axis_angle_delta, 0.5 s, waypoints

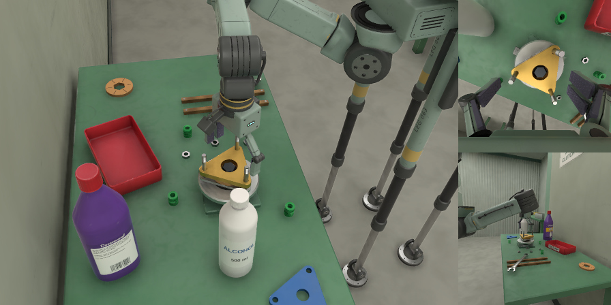R 629 171 132, 1 0 -100, 38 -92 1, 116. Base. Camera 847 765 816, -22 -64 -73, -95 31 2

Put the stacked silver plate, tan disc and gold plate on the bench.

position: 0.0 0.0 -6.6; rotation: 0.47 0.83 0.31 0.8
base: 0.0 0.0 0.0
